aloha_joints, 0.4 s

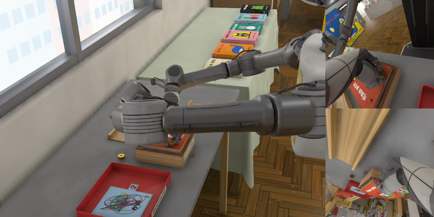R joints 42 51 -50 74 -58 68 -78, 624 -135 68, -1 100 2, -14 2 -99, 0, tips 18 44 132, 18 57 133, 7 48 68, -11 46 60. L joints 85 43 -96 87 -45 58 92, 526 16 86, 0 -1 -100, 60 80 -1, 14, tips 16 -35 133, 25 -67 136, 6 -63 134, -11 -45 62. Torso joints 650. Base. Camera 138 1069 816, 32 -82 -47, -94 -34 -5
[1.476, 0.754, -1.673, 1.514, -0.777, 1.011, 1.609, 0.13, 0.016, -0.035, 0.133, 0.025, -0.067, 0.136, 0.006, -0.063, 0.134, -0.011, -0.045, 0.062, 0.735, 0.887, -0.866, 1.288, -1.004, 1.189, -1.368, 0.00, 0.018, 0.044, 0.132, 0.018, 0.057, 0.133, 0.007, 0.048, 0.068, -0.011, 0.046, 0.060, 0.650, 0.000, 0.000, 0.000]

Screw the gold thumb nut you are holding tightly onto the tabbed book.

[1.553, 0.505, -1.705, 1.236, -0.853, 1.564, 0.890, 0.00, 0.018, -0.064, 0.121, 0.023, -0.048, 0.129, 0.006, -0.052, 0.129, -0.011, -0.047, 0.060, 0.733, 0.886, -0.866, 1.286, -1.002, 1.190, -1.371, 0.00, 0.024, 0.076, 0.114, 0.023, 0.032, 0.119, 0.007, 0.048, 0.068, -0.011, 0.046, 0.061, 0.651, 0.000, 0.000, 0.000]
